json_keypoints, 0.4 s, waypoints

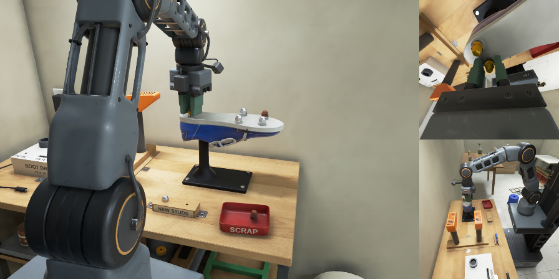R 525 83 952, -1 0 -100, -18 -98 0, 23. Base. Camera -197 -277 1203, 85 36 -39, 39 -92 -1
{"arm": {"points": [525.6, 82.9, 1071.8, 528.7, 104.2, 951.8, 520.9, 62.4, 951.7]}, "base": [0.0, 0.0, 0.000]}

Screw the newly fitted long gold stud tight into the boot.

{"arm": {"points": [525.8, 82.9, 1072.8, 527.2, 104.0, 952.7, 522.6, 61.7, 952.8]}, "base": [0.3, 0.0, -0.001]}
